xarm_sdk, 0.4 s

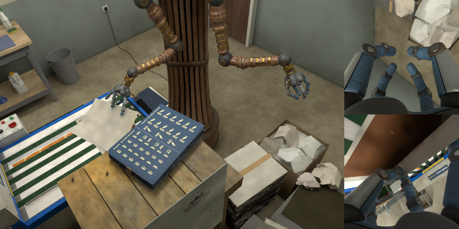R 482 -487 938, 54 -52 -66, 47 -46 75, 0, tips 0 -10 181, 115 0 177, -1 8 183, -115 0 177. L 386 829 987, 26 50 -82, 36 -84 -40, 42, tips 0 31 179, 30 0 179, 0 -30 179, -32 0 179. Camera 1834 262 2322, -67 -16 -73, -13 99 -10
right.set_servo_cartesian([482.4, -487.3, 937.9, 131.5, 0.0, 45.6])
right.set_gripper_position(0)
right.move_thumb(0.0, -10.0, 181.3)
right.move_index(115.3, 0.1, 176.9)
right.move_middle(-1.3, 7.9, 182.9)
right.move_ring(-115.2, 0.1, 176.7)
left.set_servo_cartesian([385.9, 829.4, 986.6, -154.3, -23.8, 12.1])
left.set_gripper_position(182)
left.move_thumb(0.0, 31.0, 178.9)
left.move_index(30.4, 0.0, 179.2)
left.move_middle(0.0, -30.4, 179.2)
left.move_ring(-31.6, 0.1, 179.3)

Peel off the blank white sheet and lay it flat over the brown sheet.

right.set_servo_cartesian([460.1, -465.8, 875.8, 134.6, 0.1, 45.7])
right.move_thumb(0.0, 7.7, 171.1)
right.move_index(115.5, 0.1, 176.7)
right.move_middle(0.2, -19.3, 168.1)
right.move_ring(-115.9, 0.1, 176.8)
left.set_servo_cartesian([385.7, 829.3, 987.0, -154.3, -23.8, 12.1])
left.set_gripper_position(183)
left.move_thumb(0.0, 31.1, 178.7)
left.move_index(30.1, 0.0, 179.2)
left.move_middle(0.0, -30.0, 179.2)
left.move_ring(-31.3, 0.0, 179.2)
